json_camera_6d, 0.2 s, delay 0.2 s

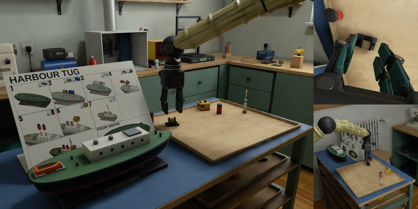R 60 12 1010, 1 95 31, 97 -8 23, 44. Camera 407, -1 -95 -31
{"arm": {"position": [0.060, 0.012, 1.010], "rotation": [-0.245, -0.297, 0.923, 0.970, -0.083, 0.230], "gripper": 0.044}}

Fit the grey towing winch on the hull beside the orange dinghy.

{"arm": {"position": [0.060, 0.045, 1.021], "rotation": [-0.259, -0.294, 0.920, 0.966, -0.088, 0.244], "gripper": 0.044}}
